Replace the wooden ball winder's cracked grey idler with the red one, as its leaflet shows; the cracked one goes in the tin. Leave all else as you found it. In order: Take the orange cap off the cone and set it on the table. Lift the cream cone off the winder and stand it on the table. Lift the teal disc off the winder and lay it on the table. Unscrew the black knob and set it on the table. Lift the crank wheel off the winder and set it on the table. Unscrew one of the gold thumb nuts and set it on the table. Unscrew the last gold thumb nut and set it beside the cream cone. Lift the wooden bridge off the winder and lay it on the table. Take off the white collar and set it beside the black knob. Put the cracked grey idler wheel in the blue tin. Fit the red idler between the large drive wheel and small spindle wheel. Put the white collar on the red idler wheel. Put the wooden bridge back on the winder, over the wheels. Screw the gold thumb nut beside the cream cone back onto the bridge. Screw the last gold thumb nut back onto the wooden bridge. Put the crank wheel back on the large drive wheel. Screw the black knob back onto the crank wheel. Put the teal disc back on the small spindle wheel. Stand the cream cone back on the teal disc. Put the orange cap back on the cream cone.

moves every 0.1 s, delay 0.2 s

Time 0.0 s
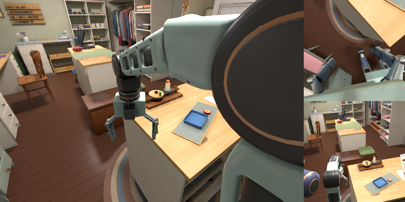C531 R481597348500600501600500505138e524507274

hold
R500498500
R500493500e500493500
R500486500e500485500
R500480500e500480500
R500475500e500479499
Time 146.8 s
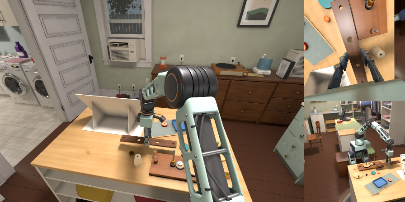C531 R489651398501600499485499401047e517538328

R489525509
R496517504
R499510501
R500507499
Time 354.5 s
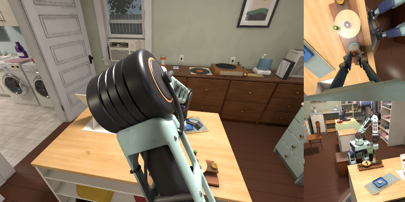C531 R525632367500600500484500401021e493523296

R500507501
R500504501
R500502501
R500500501
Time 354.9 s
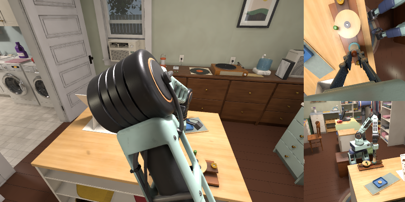C531 R525632367500600500484500401021e493523297

R500499501
hold
hold
hold
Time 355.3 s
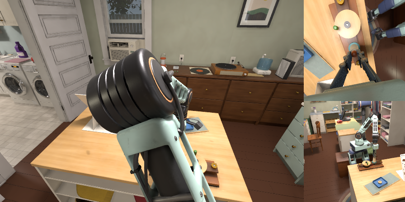C531 R525632367500600500484500401021e493523296

R500500501500500500519
hold
hold
hold
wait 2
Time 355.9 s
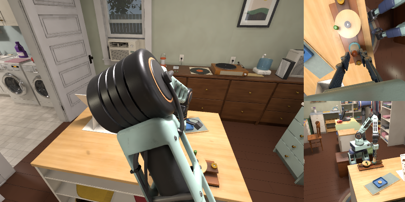C531 R525632367500600500484500401040e493523296

R500491499e499499496
R500480499500500500540
R499468496500500500540
R500460489500500500540e509485475
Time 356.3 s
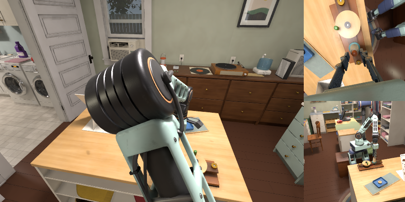C531 R525629367500600500484500401040e493522295

R501463473500500500540e501487465
R502472460499500500540e488494460
R501482455499500500540e477503462
R501490457500499500540e478505464
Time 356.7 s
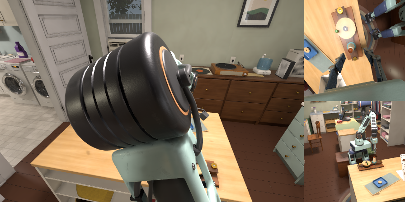C531 R526614359500600501484501401079e495517283

R501496467499499500537
R501499478
R501500487
R500500492
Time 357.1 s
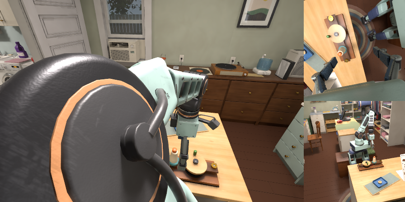C531 R527610343500600501484501401135e487517268

R501501495
hold
R500500500
hold
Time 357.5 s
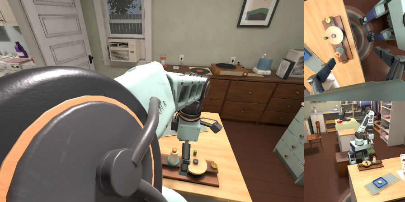C531 R527610339500600500484500401137e486518265

R501501501500501500460
R506505505500504500460
R512510511500507500460
R520517520500511500460
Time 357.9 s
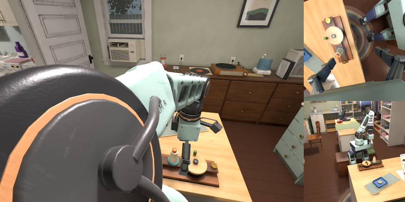C531 R528611340500600500482500402129e487518267

R528524526500515500460
R532528530501518500460
R533529530501519500460e506515554
R531530529501517499460e503521553
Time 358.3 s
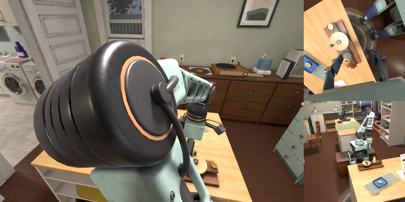C531 R539620351499600499461499408074e491519284

R529531527501516499500e505523549
R520527519501512500500e504519535
R512522510501507500500
R505515504
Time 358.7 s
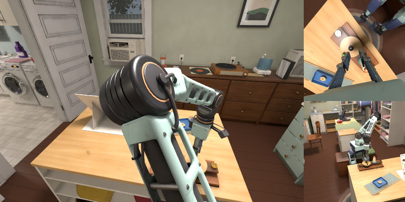C531 R550632361499600499442499418034e493526302

R502510502
R500506500501500499500
R500504500
hold
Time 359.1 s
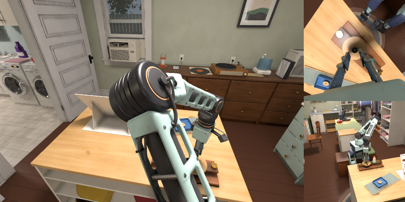C531 R552638363500600500439499421034e494530309

hold
hold
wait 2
R500505498
R500510497
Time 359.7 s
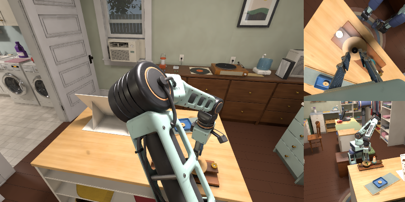C531 R552639363500600500439500421034e494530310

R500514498
R500516499
R500513500
R501508500
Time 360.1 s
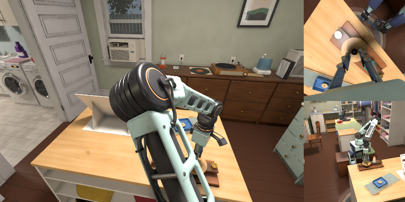C531 R552643362500600500439500420034e494531311

R500504500
R499502500
hold
R500500500500500500478
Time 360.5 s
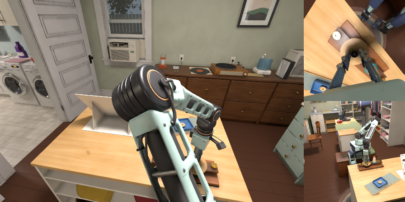C531 R552647362500600500439500421034e494533313

hold
hold
hold
hold
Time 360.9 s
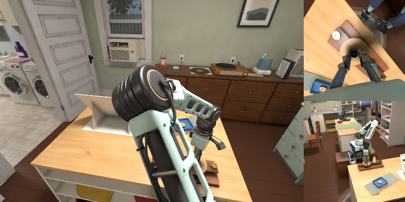C531 R552647362500600500439500421024e494533313

hold
hold
hold
R500500500500505500500
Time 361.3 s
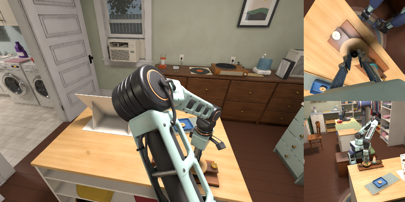C531 R552647362500600500439500421023e494533313

R500500500500510500500
R500500500500512500500
R500500500500497500500
hold
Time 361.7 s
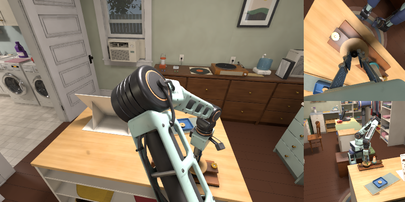C531 R552647362500600500434500425023e494533313

hold
hold
hold
R500500500500500500511
hold
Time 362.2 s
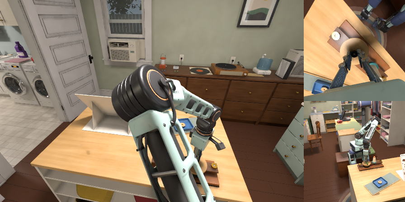C531 R552647362500600500437500422023e494533313

hold
hold
hold
hold
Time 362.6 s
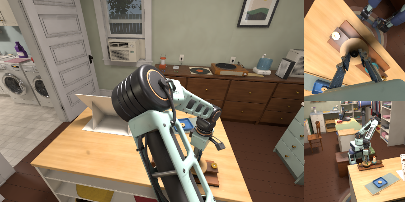C531 R552647362500600500437500422034e494533313

R500491500
R500480500500500500540
R500466500500499500540
R500456499500499500540e499487480
R499451495499500500540
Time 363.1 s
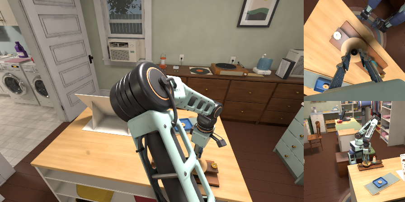C531 R552638362500600501438501422041e495529308

R497449490499500500540
R495456478499500500540
R494463467500500500540e495483459
R493476461499500501540e491489461
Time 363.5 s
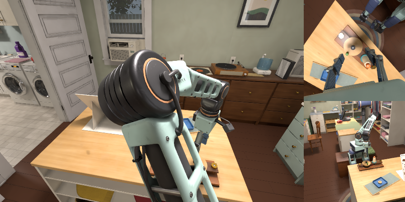C531 R551619359500600501438501422088e494524299

R492486461499500501529e489494465
R494494471e489498476
R496497479e491501486
R498500487e494502493
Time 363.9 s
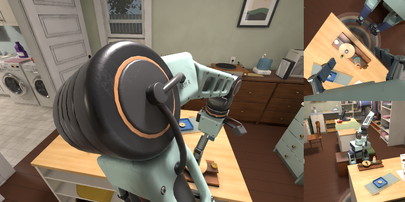C531 R548610343500600501437501422138e491518281

R498500492e497501496
hold
R500500499
hold
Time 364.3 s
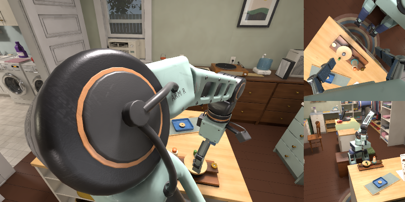C531 R547609338500600500437500422138e488519276

hold
hold
hold
hold
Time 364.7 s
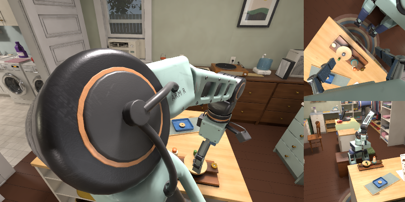C531 R548609338500600500437500422138e488519277

hold
hold
hold
hold
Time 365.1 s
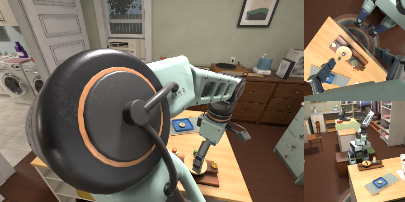C531 R548609338500600500437500422138e488519277

hold
hold
hold
hold
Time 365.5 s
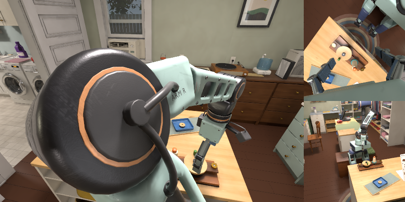C531 R548609338500600500437500422138e488519277

done
